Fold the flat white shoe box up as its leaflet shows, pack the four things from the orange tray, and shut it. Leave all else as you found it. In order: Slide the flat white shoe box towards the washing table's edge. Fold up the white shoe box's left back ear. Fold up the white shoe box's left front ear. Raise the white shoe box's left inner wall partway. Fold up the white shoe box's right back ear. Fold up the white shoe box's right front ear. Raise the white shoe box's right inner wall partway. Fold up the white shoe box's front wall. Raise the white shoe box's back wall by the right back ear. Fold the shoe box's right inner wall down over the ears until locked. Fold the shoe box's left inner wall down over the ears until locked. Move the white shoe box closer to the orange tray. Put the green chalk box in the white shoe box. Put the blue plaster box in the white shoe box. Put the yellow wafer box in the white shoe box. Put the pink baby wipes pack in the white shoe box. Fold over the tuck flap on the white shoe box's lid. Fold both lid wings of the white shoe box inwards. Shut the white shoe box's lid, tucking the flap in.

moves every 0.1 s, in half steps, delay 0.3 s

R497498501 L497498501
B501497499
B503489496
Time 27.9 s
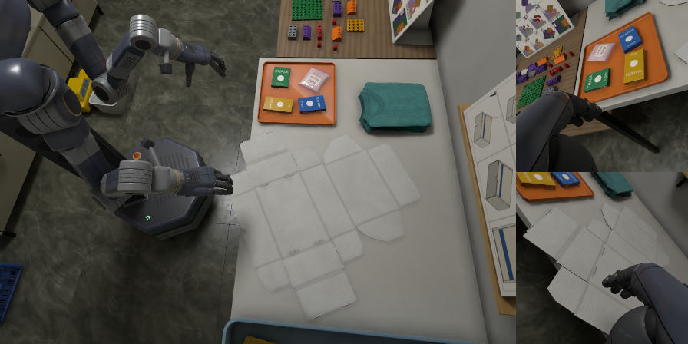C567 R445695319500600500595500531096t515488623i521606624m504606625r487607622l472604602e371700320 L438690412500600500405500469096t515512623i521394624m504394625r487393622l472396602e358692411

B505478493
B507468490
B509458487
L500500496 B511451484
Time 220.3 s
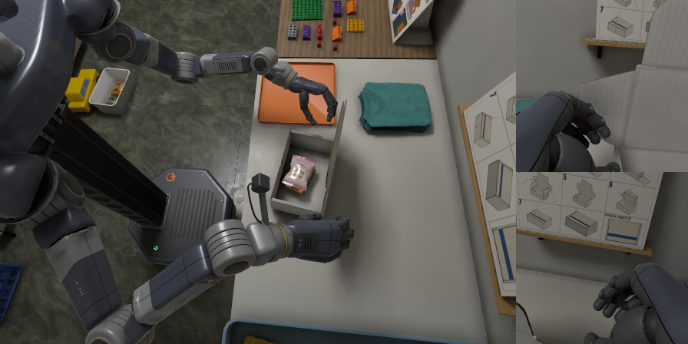C567 R519650287535586538593475472026t515526624i521568625m505568625r487568622l472570609e423648232 L527693366529564429407535493030t515475624i521431625m504430626r488430622l473428609e416696424

R513478607478508495500e580442576 L498526504
R516482611479506496500e576448590 L499514502
R515486604479506496500e567456599 L499508502t497502500
R508492564e537476561 Lt495503500
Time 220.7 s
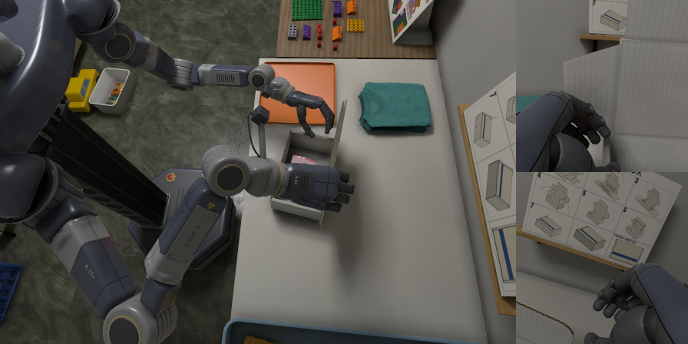C567 R522642310540590515590465472026t515526624i521567625m504568625r487568622l472570609e440634245 L526701363531564429407537493028t518474624i521431625m504430626r488430622l473428609e414697422

R501498521496502498500 Lt494503500
Lt493504501
Lt492504501
Lt492505501
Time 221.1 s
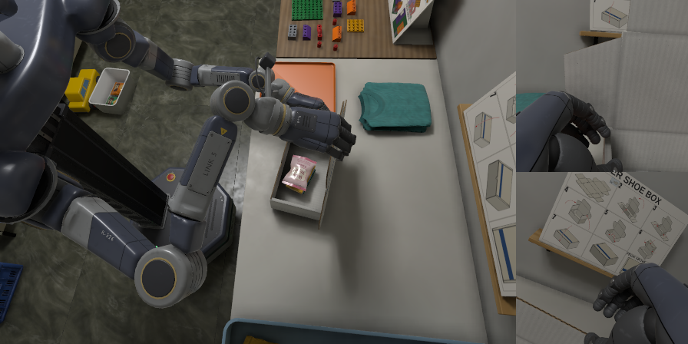C567 R524640324542591505588461473026t515526624i521567625m504568625r487568622l472570609e449627258 L526701364531563429407537493028t520473624i521431625m504430626r488430622l473428609e414697422

Lt491505500
R499500502
Lt490506500
hold
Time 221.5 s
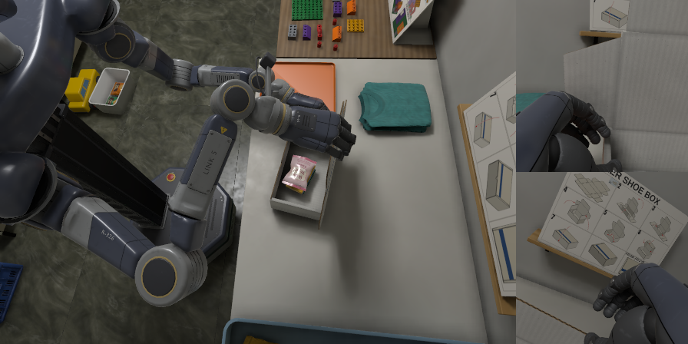C567 R524641323542591505588461473026t515526624i521567625m504568625r487568622l472570609e449628258 L526701363531564429407537492028t518474625i521431625m504430626r488430622l473428609e414697422

Lt490506500
Lt490507500
Lt489507500
R502510501 L499508502
R502526501499500497500 L496510503t489507499
R502538501 Lt488508499
R503542499499500497500 L498510504
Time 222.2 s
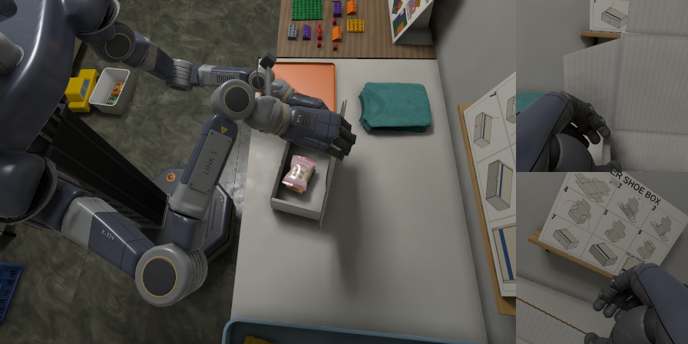C567 R524641323542591505588461473026t515526624i521567625m504568625r487568622l472570609e449628258 L526701363531563429407537492029t517474624i521431625m504430626r488430622l473428609e414697422

R503544499499500497500
R502542501499500497500e497518496 Lt487510500
R502532501499500497500
R502514501 Lt486511501
